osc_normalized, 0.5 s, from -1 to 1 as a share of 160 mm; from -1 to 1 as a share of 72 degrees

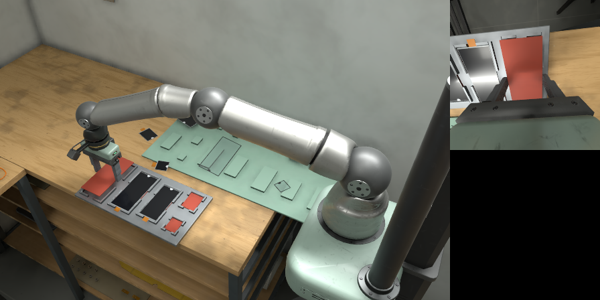R 752 115 45, -1 0 -100, 100 -1 -1, 73. Base. Camera -19 728 990, 36 -63 -69, -87 -49 -1

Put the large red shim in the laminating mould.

[0.003, 0.007, -0.073, 0.000, 0.000, 0.000, -0.26, 0.000, 0.000, 0.000]
